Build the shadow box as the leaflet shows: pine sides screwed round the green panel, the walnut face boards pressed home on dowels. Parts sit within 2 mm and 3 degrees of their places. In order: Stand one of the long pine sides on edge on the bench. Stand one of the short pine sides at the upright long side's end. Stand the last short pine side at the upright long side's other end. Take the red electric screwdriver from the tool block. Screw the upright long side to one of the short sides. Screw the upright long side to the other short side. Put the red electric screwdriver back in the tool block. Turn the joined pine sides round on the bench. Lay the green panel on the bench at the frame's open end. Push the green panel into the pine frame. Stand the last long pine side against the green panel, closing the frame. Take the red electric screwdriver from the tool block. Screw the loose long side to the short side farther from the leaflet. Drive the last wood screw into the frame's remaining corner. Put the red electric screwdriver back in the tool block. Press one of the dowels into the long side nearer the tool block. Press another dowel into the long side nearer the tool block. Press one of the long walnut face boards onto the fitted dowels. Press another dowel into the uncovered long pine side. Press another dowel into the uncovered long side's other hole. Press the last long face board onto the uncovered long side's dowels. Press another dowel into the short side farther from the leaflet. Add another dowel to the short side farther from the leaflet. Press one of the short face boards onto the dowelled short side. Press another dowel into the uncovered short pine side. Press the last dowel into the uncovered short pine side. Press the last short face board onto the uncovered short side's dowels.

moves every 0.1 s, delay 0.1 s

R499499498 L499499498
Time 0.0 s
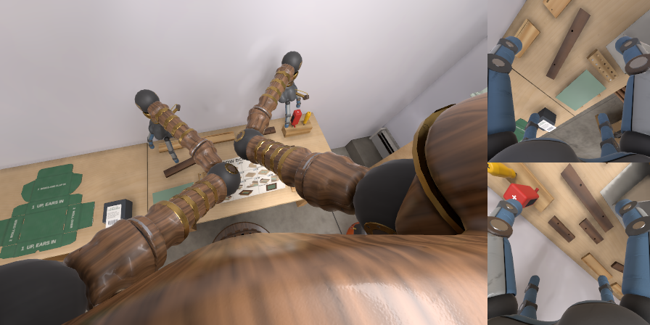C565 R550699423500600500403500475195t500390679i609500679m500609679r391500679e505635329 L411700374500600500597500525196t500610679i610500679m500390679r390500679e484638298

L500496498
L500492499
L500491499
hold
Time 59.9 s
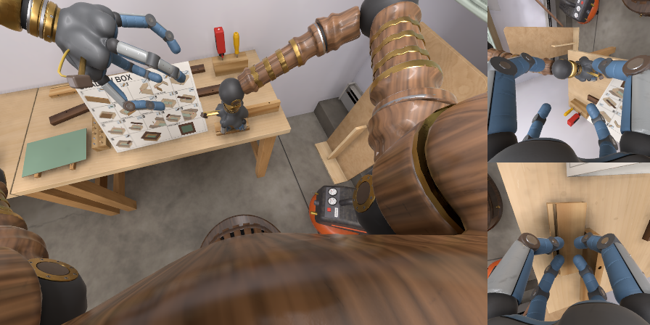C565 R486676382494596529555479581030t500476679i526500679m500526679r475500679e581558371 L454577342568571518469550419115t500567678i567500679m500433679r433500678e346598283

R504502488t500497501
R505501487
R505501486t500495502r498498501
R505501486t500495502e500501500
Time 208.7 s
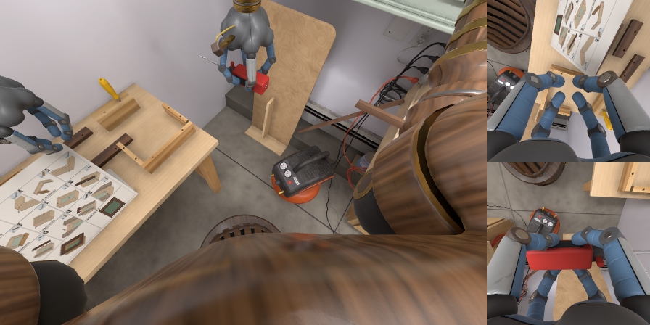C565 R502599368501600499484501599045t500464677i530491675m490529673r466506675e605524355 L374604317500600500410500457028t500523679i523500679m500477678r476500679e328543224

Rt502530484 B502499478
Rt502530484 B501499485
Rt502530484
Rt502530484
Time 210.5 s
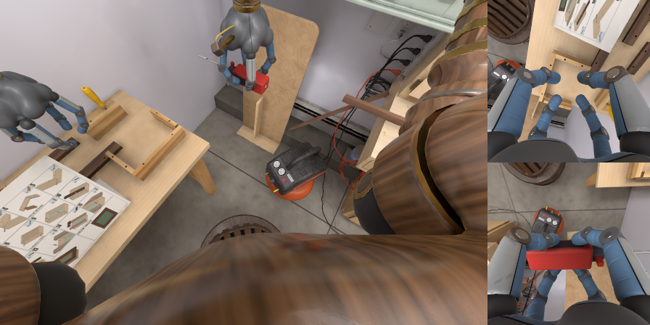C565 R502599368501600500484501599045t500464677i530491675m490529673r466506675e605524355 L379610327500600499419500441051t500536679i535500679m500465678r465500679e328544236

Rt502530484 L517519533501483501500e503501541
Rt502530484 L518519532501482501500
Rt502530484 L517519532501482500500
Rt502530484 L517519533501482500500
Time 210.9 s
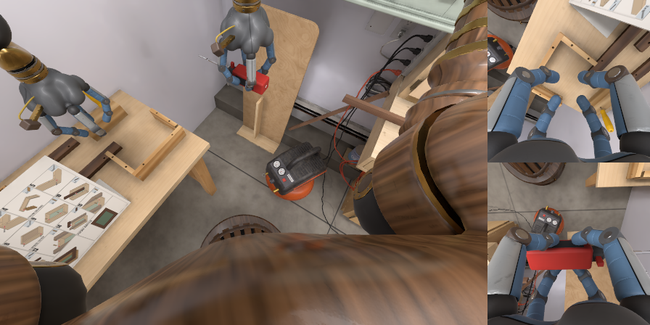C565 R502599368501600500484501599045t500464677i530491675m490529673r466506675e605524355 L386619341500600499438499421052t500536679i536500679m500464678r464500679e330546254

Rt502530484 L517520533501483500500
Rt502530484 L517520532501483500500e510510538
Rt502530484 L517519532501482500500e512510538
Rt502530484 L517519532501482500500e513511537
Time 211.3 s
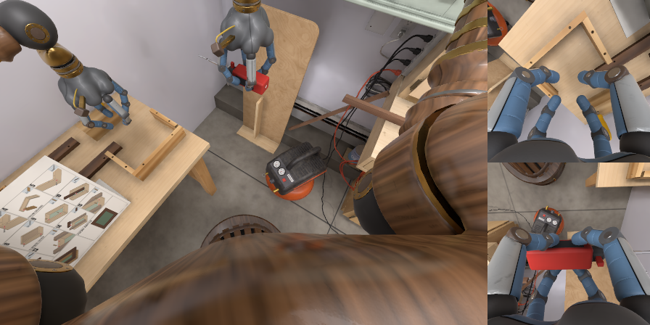C565 R502599367501600500484501599045t500464677i530491675m490529673r466506675e605524355 L393628356500600499462499408052t500536679i536500679m500464678r464500679e334550271

Rt502530484 L517520533501483501500
Rt502530484 L516519533501483501500
Rt502530484 L516519532501482500500
Rt502530484 L516520532502482500500
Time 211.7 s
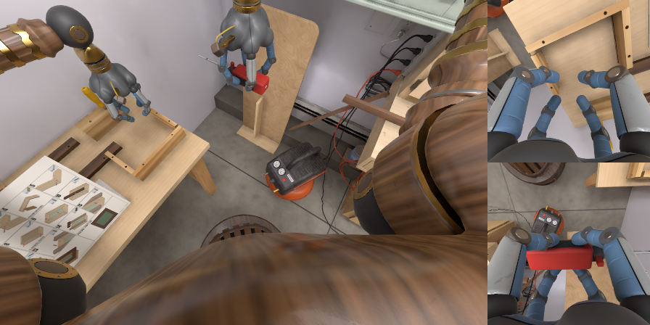C565 R502599367501600500484501599045t500464677i530491675m490529673r466506675e605524355 L399636369500600499485499401052t500536679i536500679m500464678r464500679e339554283

Rt502530484 L517521532502483500500e520515533
Rt502530484 L515527530501484500500e521515532
Rt502530484 L513534526501486500500
Rt502530484 L509536518501490500500
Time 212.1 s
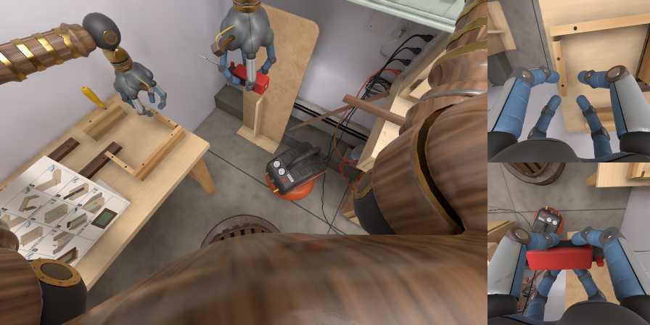C565 R502598367501600500484501599045t500464677i530491675m490529673r466506675e605523354 L406648383500600499511499401052t500536679i536500679m500464678r464500679e347560297

Rt502530484 L504532507
Rt502530484 L501521500502499500500
Rt502530484
Rt502530484
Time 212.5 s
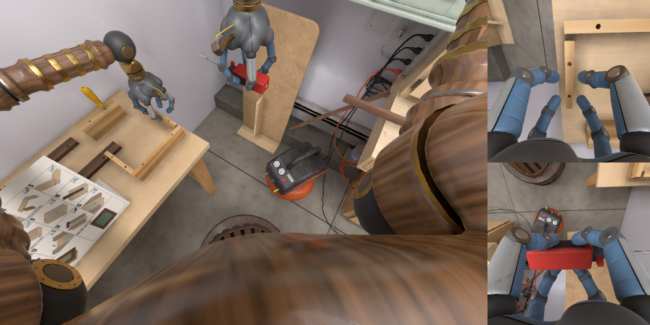C565 R502598367501600500484501599045t500464677i530491675m490529673r466506675e605523354 L408659387500600500518500402052t500536679i536500679m500464678r464500679e351569301

Rt502530484
Rt502530484
Rt502530484
Rt502530484
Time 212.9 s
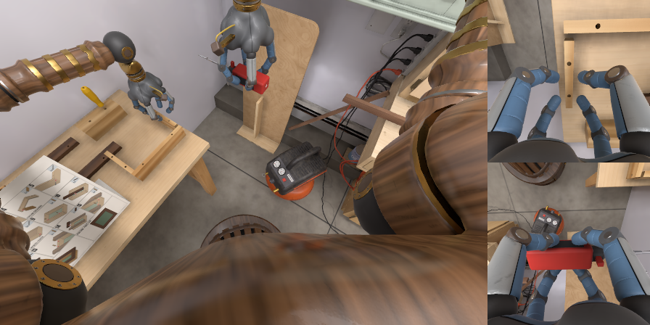C565 R502598367501600499484501599045t500464677i530491675m490529673r466506675e605523354 L408659387500600500518500402052t500536679i536500679m500464678r464500679e351569301

Rt502530484 L500499499
Rt502530484
Rt502530484
Rt502530484
Rt502530484
Rt502530484 L500502499
Rt502530484 L499508499e503503503
Rt502530484 L499515499e504506504
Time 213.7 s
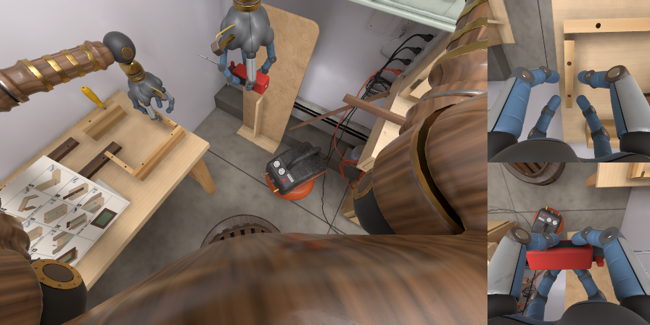C565 R502598367501600499484501599045t500464677i530491675m490529673r466506675e605523354 L407660387500600500517500402052t500536679i536500679m500464678r464500679e351570301

Rt502530484 L500519499
Rt502530484 L500519498
Rt502530484 L500515499
Rt502530484 L500511499
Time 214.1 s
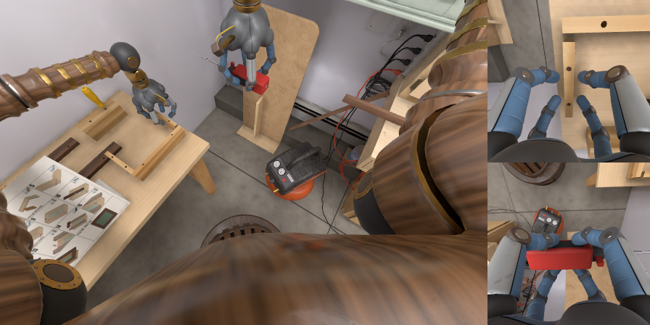C565 R502599367501600499484501599045t500464677i530491675m490529673r466506675e605524354 L407669387500600500518500402052t500536679i536500679m500464678r464500679e352575301

Rt502530484
Rt502530484 L500500499
Rt502530484r538486473
Rt502530484
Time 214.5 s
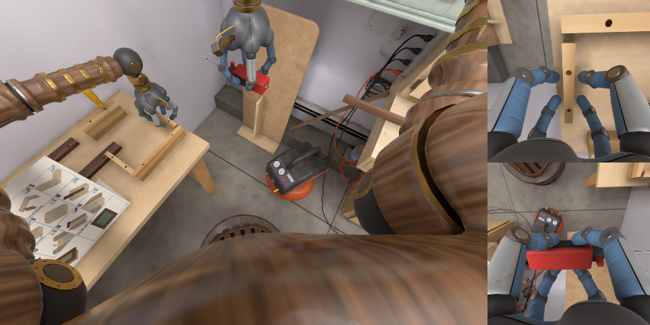C565 R502598367501600499484501599045t500464677i530491675m490529673r466506675e605524354 L407671387500600500517500402052t500536679i536500679m500464678r464500679e352576301

Rt502530484m509465477 Lt500497500i496500500m500503500r504500500
Rt502530484 Lt500496500i495500500m500504500r505500500
Rt502530484 Lt500496500i495500500m500504500r505500500
Rt502530484 Lt500496500i494500500m500504500r505500500
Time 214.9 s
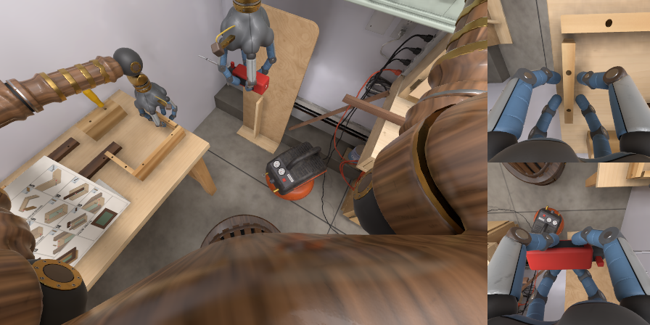C565 R502598367501600499484501599045t500464677i530491675m490529673r466506675e605524354 L407671387500600500517500402045t500532679i531500679m500468679r468500679e352575301

Rt502530484 Lt500496500i495500500m500504500r505500500
Rt502530484 Lt500496500i494500500m500504500r505500500
Rt502530484 Lt500496500i494500500m500504500r505500500
Rt502530484 Lt500496500i494500500m500504500r505500500
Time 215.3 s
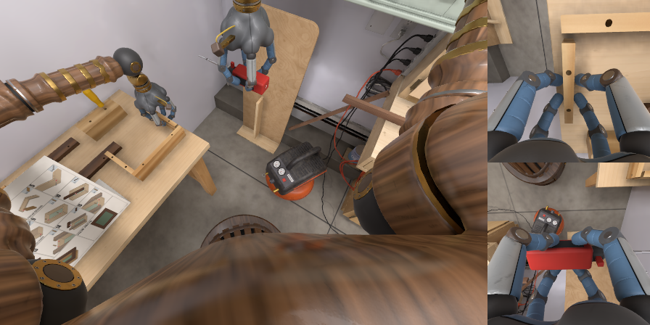C565 R502598367501600499484501599045t500464677i530491675m490529673r466506675e605524354 L407671387500600500517500402037t500528679i526500679m500472679r473500679e352575301

Rt502530484 Lt500496500i499500499m500504500r506500499
Rt502530484 Lt500498500m500505500r500500499
Rt502530484 Li495501498m500502499r503500498
Rt502530484 Lt500494497i487501495m500509495r510500495
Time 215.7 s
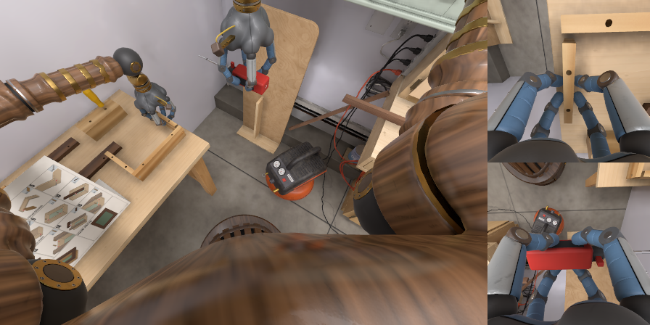C565 R502598367501600499484501599045t500464677i530491675m490529673r466506675e605524354 L407671387500600500517500402030t500525679i524499679m500475679r475500679e352575301

Rt502530484 Lt500489494i481501491m500515492r517499492
Rt502530484 Lt500488493i479501489m499517491r519499490
Rt502530484 Li481503489m497514492r517497491
Rt502530484 Li483506491m496513493
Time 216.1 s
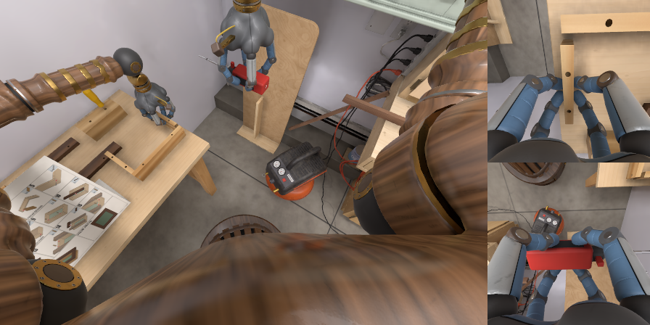C565 R502598367501600499484501599045t500464677i530491675m490529673r466506675e605524354 L407671387500600500517500402023t500522677i520496678m502480677r480503677e352576301

Rt502530484 Li483507491r515494492
Rt502530484 Li483508491
Rt502530484
Rt502530484r538486474 Li483509491m495512494r515493492
Rt502530484 L501497498
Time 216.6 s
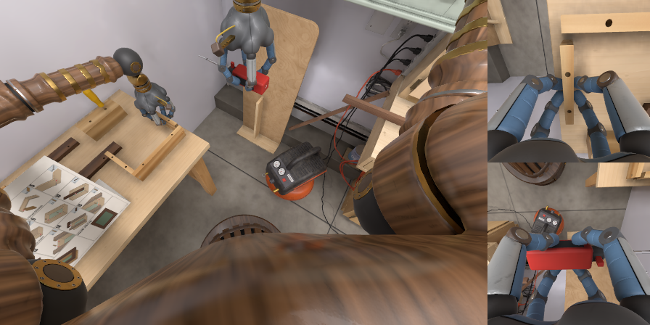C565 R502598367501600499484501599045t500464677i530491675m490529673r466506675e605524354 L407671387500600500517500402023t500522677i519496678m502480676r480503677e352576301

Rt502530484 L502497496500499500500i483510491m494512494r515492493
Rt502530484 L504498494500498500500
Rt502530484 L505500494i483511490r515491492
Rt502530484 L504500496
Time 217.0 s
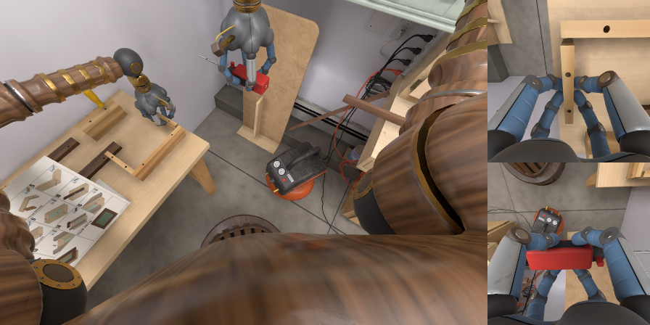C565 R502598367501600499484501599045t500464677i530491675m490529673r466506675e605524354 L409671385500600500519500402023t500522677i520496678m502479677r480502678e352576301

Rt502530484 L502500498i483512490m493512493
Rt502530484
Rt502530484 L500500499i483513490m492512493r515490492
Rt502530484
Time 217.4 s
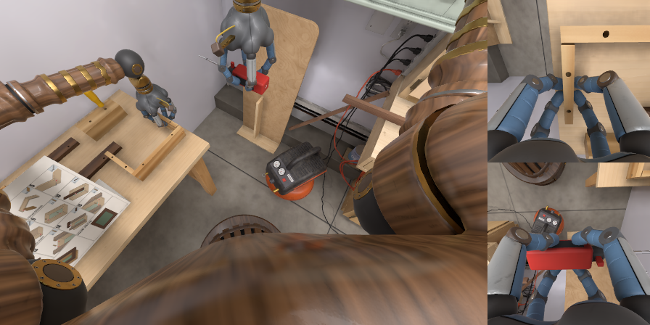C565 R502598367501600499484501599045t500464677i530491675m490529673r466506675e605524354 L409671385500600500519500402023t500522677i520497678m502480676r480502678e352576301

Rt502530484 L500499499
Rt502530484 Lt500493497i488504494m496508496r510496495
Rt502530484 Lt500498499i497502499m499502499r502498499
Rt502530484 Lt500501500i501500500m500499500r499500500
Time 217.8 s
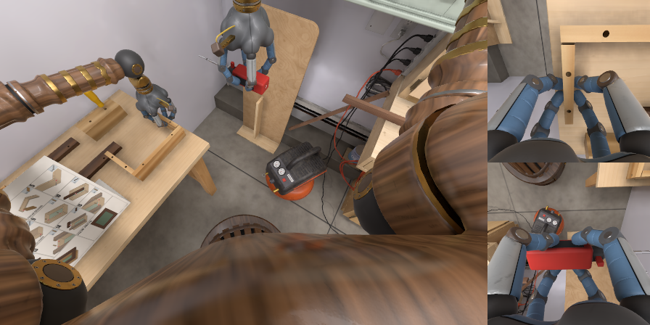C565 R502598367501600499484501599045t500464677i530491675m490529673r466506675e605524354 L409671385500600500519500402024t500522678i520496678m503480677r480503678e352576301

Rt502530484 Lt500501500i501501500m500499500r499499500
Rt502530484 Lt500502500i502501500m499498500r498499500
Rt502530484 Lt500502500i502501500m499497500r497499500
Rt502530484m509466477 Lt500504500i504501500m499496500r496499500
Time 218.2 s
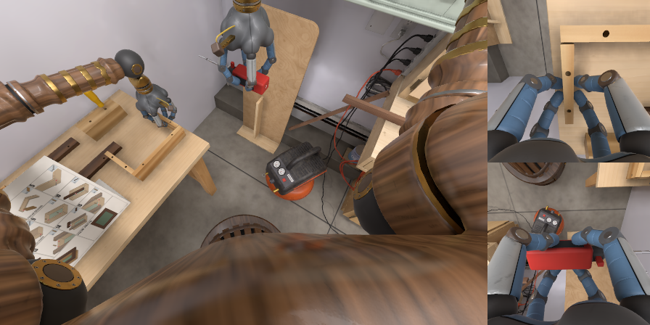C565 R502598367501600499484501599045t500464677i530491675m490529673r466506675e605524354 L409671385500600500519500402029t500525678i523496679m503477677r477503678e352576301

Rt502530484 Lt500503499i504501499r496499500
Rt502530484 Lt500502500i504501500r496499500
Rt502530484 Li505502500m499497501r496498500
Rt502530484 Lt500501501i504502501m498497502r497498501
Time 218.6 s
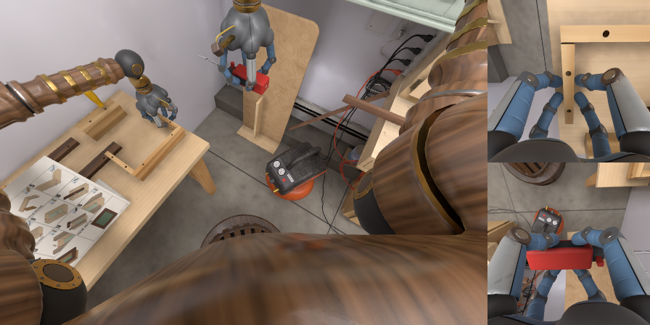C565 R502598367501600499484501599045t500464677i530491675m490529673r466506675e605524354 L409671385500600500519500402035t500528678i527497678m502474677r473502678e352576301

Rt502530484 Lt500501501m498497502r497499501
Rt502530484 Lt500501501i501501501r498499501
Rt502530484 Li501501500
Rt502530484 Lt500501500m500499500
Rt502530484 L500497499t500503500i503501500m500496500r497500500
Rt502530484 L500492499t500503500
